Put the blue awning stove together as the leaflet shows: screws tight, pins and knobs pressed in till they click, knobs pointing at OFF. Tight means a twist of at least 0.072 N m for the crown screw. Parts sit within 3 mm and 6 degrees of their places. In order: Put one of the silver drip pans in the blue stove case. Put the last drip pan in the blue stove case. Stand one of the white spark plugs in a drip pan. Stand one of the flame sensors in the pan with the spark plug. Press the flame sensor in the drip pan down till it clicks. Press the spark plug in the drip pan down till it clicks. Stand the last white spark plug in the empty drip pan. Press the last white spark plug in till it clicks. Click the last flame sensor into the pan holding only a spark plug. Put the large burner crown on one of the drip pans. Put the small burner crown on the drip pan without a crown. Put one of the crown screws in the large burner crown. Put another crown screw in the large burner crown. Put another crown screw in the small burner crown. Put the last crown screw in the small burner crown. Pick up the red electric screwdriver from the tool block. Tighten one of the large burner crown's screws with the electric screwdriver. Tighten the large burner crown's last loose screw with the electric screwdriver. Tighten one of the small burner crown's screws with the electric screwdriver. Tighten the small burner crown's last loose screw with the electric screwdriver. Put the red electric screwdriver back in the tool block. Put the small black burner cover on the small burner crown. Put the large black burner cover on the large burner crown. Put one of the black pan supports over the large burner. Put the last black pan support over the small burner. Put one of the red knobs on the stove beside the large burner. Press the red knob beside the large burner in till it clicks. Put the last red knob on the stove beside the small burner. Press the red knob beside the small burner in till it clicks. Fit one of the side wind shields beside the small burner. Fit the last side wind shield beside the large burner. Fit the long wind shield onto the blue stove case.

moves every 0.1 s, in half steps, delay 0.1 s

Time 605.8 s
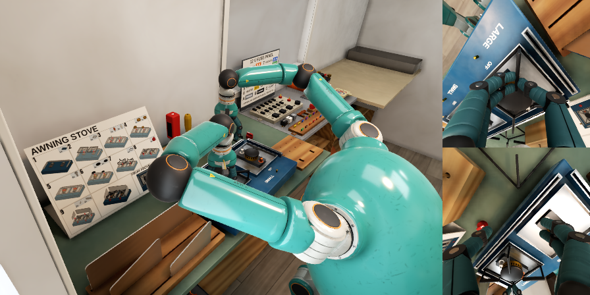C533 R505647495500600500599500510081t500450646i512548646m488548646e579588515 L504655435507599510401508492000t500509644i512493645m488493646e474589359

L502502504492500506500
L502502504494498504500
hold
hold
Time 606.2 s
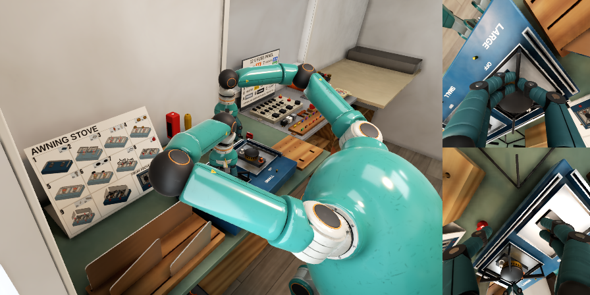C533 R505647495500600500599500510081t500450646i512548646m488548646e579588515 L505656435504600506400505492000t500509644i512493645m488493646e475588362

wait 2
L500502500500500500500t500484492i500514494m500516492
Lt500499500i500501500m500501500
Lt500501500i500499500m500499500
Lt500502500i500497500m500497500
Lt500503499i500497499m500497499
Lt500503500i500496500m500496500
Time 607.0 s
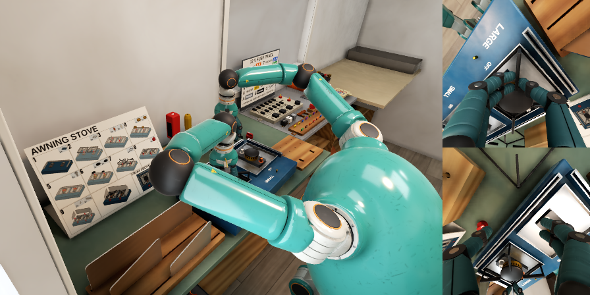C533 R505647495500600500599500510081t500450646i512548646m488548646e579588515 L505656435504600506400505491004t500512645i512491646m488491646e475588362

L500500500t500503500i500497500m500497500
Li500496500m500496500
Lt500502501i500497501
Li500497501
Lm500498501
Lt500501500
hold
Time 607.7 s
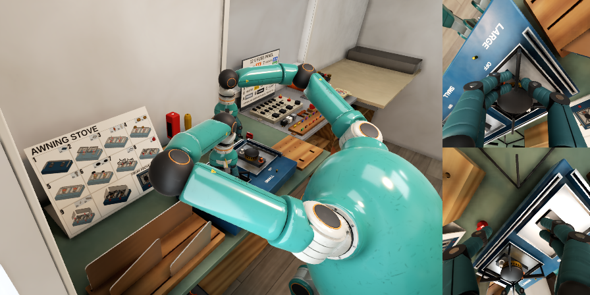C533 R505647495500600500599500510081t500450646i512548646m488548646e579588515 L505656435504600506400505491015t500516646i512485646m488485646e475588362

R500502514t500509500i500491500m500491500 L498486498
R500508538t500513500i500488500m500488500 L496464496500502500500i500499500
R500514566i500488500m500488500 L480448486500512500500
R500520590t500509500i500488500m500488500 L458446468500524500500
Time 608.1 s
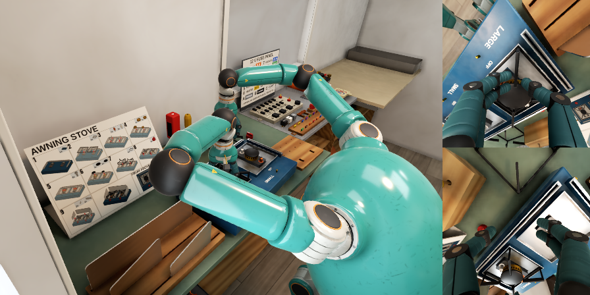C533 R505648500500600499599500510063t500459646i512540647m488540647e579589516 L504651435504600506400505493016t500517645i512484646m488484647e475587361

R500522602t500511500i500488500m500488500 L440454454500532500500
R500522604502500500500t500512500i500488500m500488500 L428470446498534502500e498504434
R500522604t500512500i500488500m500488500 L424486442498536502500e500508436
R500522606t500505499i500497500m500497500 L422494440500536500500e500516436
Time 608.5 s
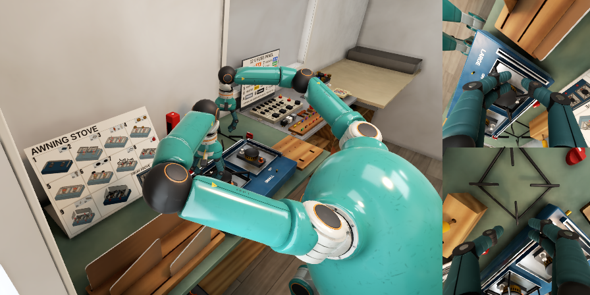C533 R505653522500600499599500510038t500472646i512526647m488526647e580594518 L490642424505600505402504517016t500517645i512484646m488484647e475586349

R500522604502500500500t500516495i500488497m500488497 L420500440500536500500e502516440
R500520602t500503499i500498499m500498499 L418500440500536500500
R500516588t500514495i500488496m500488496 L420500440498536502500
R500512570502500500500t500497502i500502501m500501501 L420502438498536502500
